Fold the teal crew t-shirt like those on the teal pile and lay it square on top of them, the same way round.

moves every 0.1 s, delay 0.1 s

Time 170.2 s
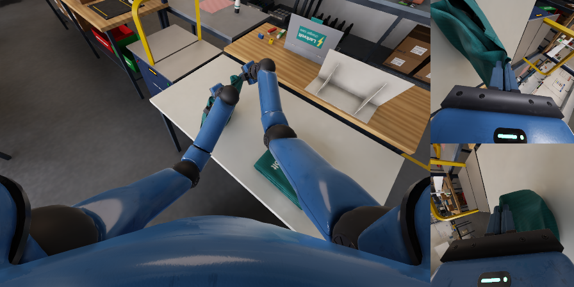C560 R535648439473568568550570449006e551615320 L498648403478567571450430551007e473633296 E500560

R514520485497499500500 L514520485498500499500
R514520486498499500500 L514520486498499499500
R514520486498498500500 L514520486
R514521486 L514520486499500499500
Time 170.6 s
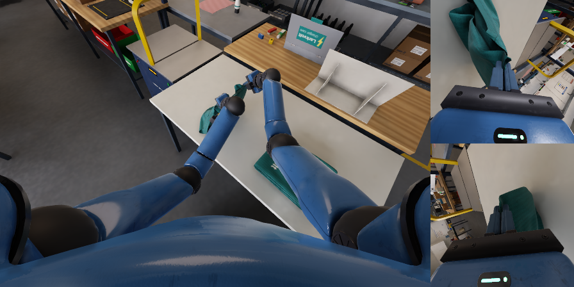C560 R541657433472571565552568448006e554621315 L505657397479569569448432552007e474635291 E500560

R514520486498499500500 L514520486
R514520486497499500500 L513520486498500499500
R513520487497498500500 L513520486498500499500
R513519487498498500500 L513520486499500499500
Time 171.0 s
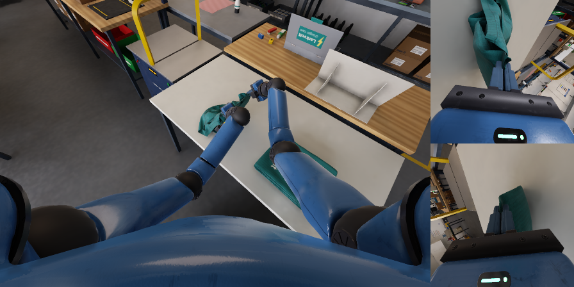C560 R547667427471573562553566447006e557626311 L511666390480571568447434553007e475637288 E500560

R513520487498499500500 L513520486499499499500
R512520487498499500500 L513519487498499499500
R513519487498498500500 L512518488
R513519487497498500500 L512519487499500499500
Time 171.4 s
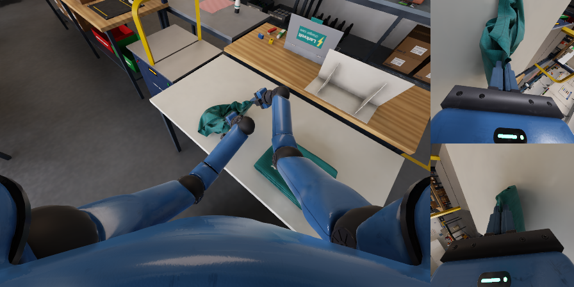C560 R553676421469575559554564446006e560629308 L517675385480572566446435554007e477638285 E500560

R512519487 L512519487498500499500
R512519487498499500500 L513518487
R512518488498499500500 L512518488499499499500
R512517488498499500500 L512518488498499499500
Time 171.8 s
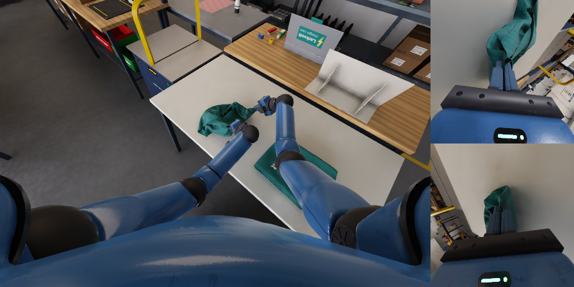C560 R558684415468577555555563445006e563631305 L522684379480574565445437555007e479638283 E500560

R512518488497499500500 L512518488
R512518488497499500500 L512518488498500499500
R512517488498499500500 L512518488498500499500
R511518488498499500500 L511517488498499499500
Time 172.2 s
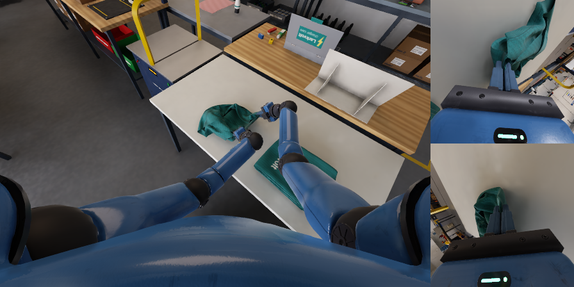C560 R564692410467579552556561444006e565632303 L527692374481576563444439556007e481637282 E500560

R511517489498499500500 L511516488498499499500
R511516489498499500500 L511516489498500499500
R511516489497499499500 L511516489498500499500
R510516489497499499500 L511516488498499499500
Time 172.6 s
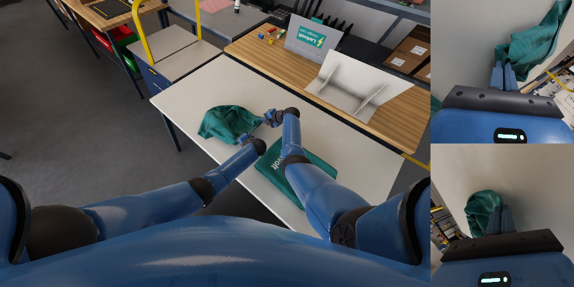C560 R569700405466580549557559443006e567632302 L532700369481577560443441557007e485635282 E500560

R509514490498499500500 L509514490498499500500
R506508493499499500500 L505508494
R502502498
hold
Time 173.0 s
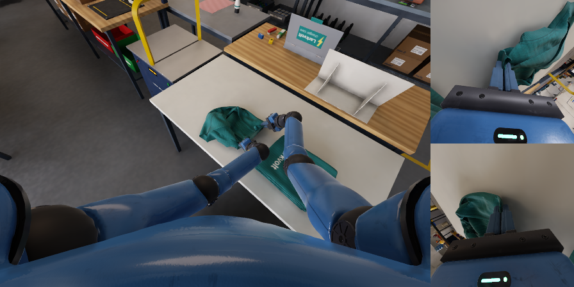C560 R572705402465582546558557442006e569632302 L535705365480579559442442558007e489632283 E500560

hold
L500500500
hold
hold
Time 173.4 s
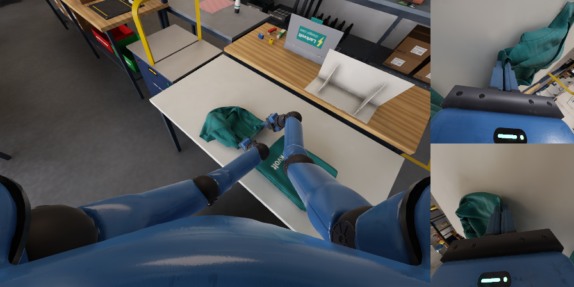C560 R572705402466582546558557442006e570632302 L536705366480579558442442558007e489632283 E500560

hold
R500499500500500500524 L500500499500500500523
hold
hold
hold
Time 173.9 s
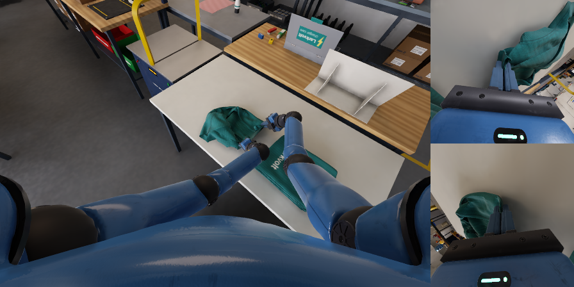C560 R572705402466582546558557442006e570632302 L536705365480579559442442558013e489632283 E500560

hold
hold
hold
hold
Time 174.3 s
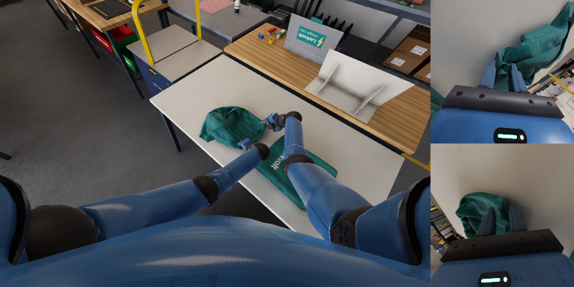C560 R572705402466582546558557442030e569632302 L536705365480579558442442558030e489632283 E500560

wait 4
R501498499 L500498499
R502494497 L501494496
R504490494 L502490493
R505486492 L503486491
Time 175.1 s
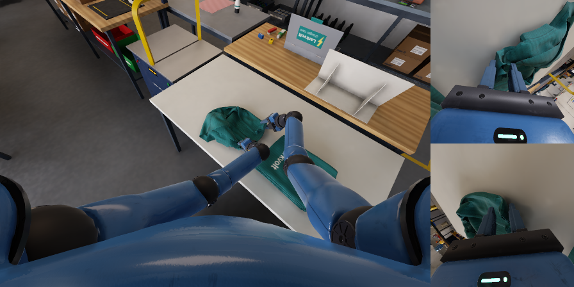C560 R572704401466582546558557442030e569633301 L536704365480579558442442558030e488633282 E500560

R505481492 L503482490
R505477492 L503477490
R505471493 L503472491
R503466495 L502466495
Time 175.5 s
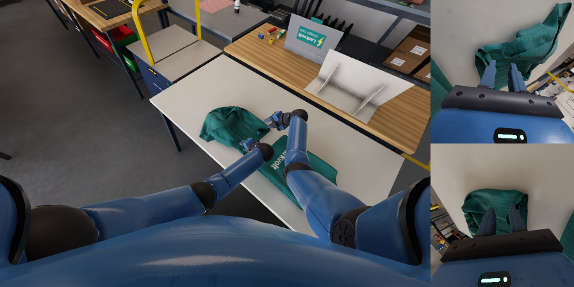C560 R575696398466582546558557442030e569637296 L537696361480579558442443558030e486636278 E500560

R502463498 L500463498
R501462499 L500462499
R500462500 L500462500
R499464500 L500464500
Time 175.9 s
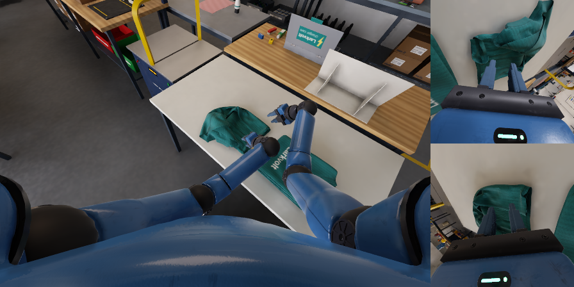C560 R576680396466582547558557442030e569638294 L538680359480579558442443558030e485638277 E500560

R499472500 L500473500
R500487500 L500487500
R500497501
hold
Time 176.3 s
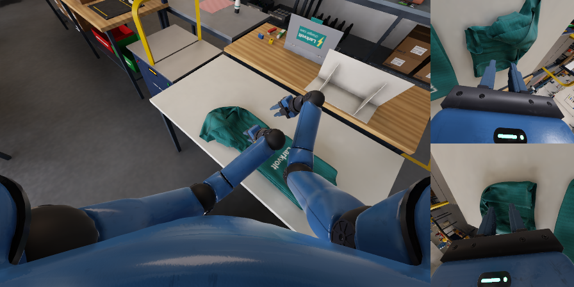C560 R576668396466582546558557442030e570637295 L538669359480579558442443558030e486637278 E500560

hold
B500501499
B503505495
B507511489
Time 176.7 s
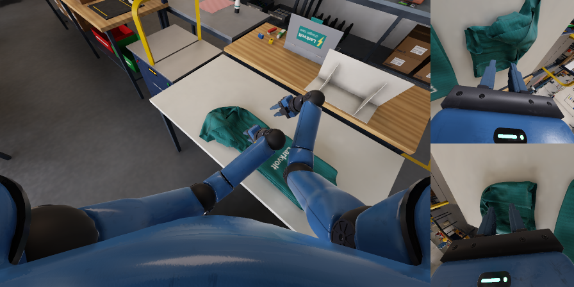C560 R576668397466582546558557442030e570636295 L538669359480579558442442558030e486637277 E500560

B511517483
B515523478
B519529472
B523534467
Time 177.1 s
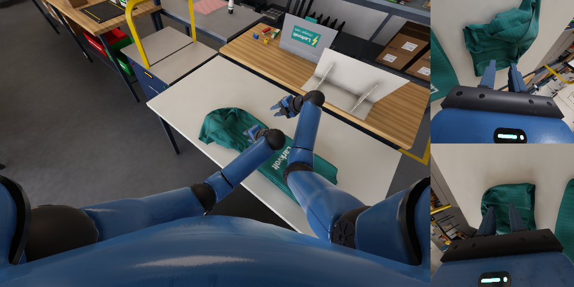C560 R575668397465582546558558442030e569636296 L538669359480579559442442558030e486637278 E500560

B525538462
B528542458
B531546455
B534549452
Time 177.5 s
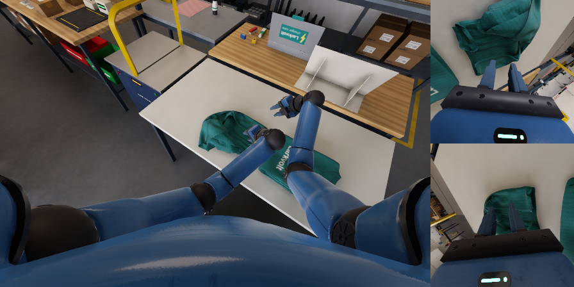C560 R576668397466582546558557442030e569636296 L538669359480579559442442558030e486637278 E500560

B535551449
B536552447
B537554446
B538554445
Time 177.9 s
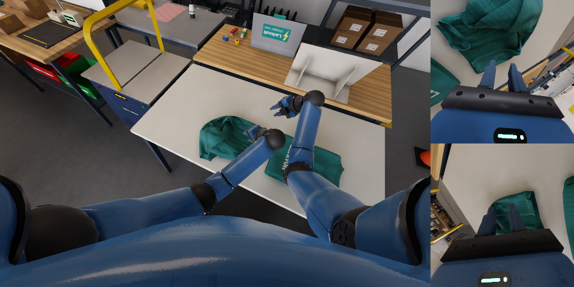C560 R576668397466582546558557442030e570636296 L538669359480579559442442558030e487637278 E500560

B538554445
B538554446
B536553447
B535551449
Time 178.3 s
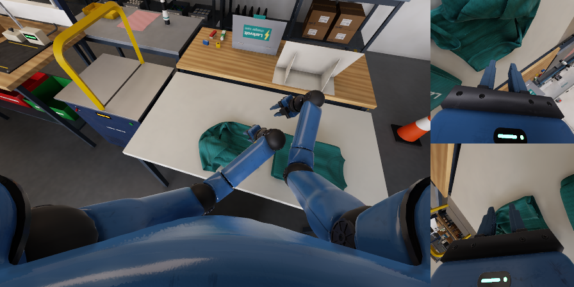C560 R576668397466582546558557442030e570636296 L538669359480579559442442558030e486637278 E500560

B533548452
B531545455
B527541459
B524536464
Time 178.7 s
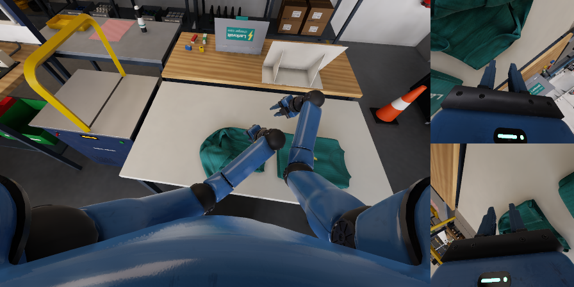C560 R576668397466582546558557442030e570636295 L538669359480579558442443558030e487637277 E500560

L501499499 B521532468
B518527473
B514522478
B510516484
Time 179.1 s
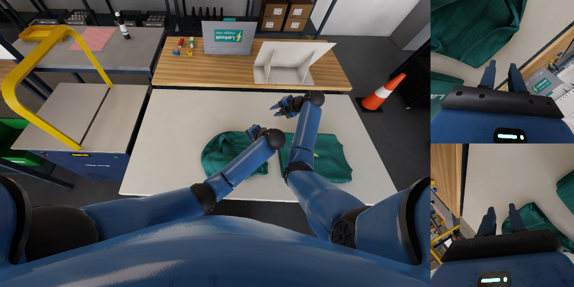C560 R576668396466582546558557442030e570636295 L538669359480579558442443558030e487637277 E500560

B507511490
hold
hold
hold
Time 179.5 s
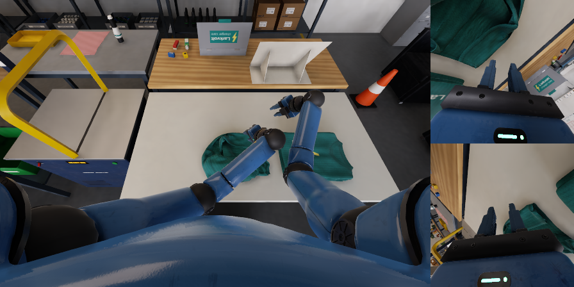C560 R576668396466582546558557442030e570636295 L538669359480579558442443558030e487637277 E500560

hold
hold
hold
R497502499499501499495 L495502496499497498520
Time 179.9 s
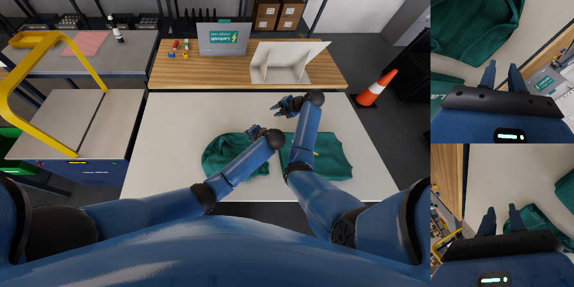C560 R576668397466582546558557442030e569636296 L538669359480579559442442558030e486637278 E500560

R496504497498502499500 L492504490498494497500
R496505496497503499500 L491505487498492496500
R495505496497503498500 L490505486498491495500
R494506496497503498495 L488505485498489494500
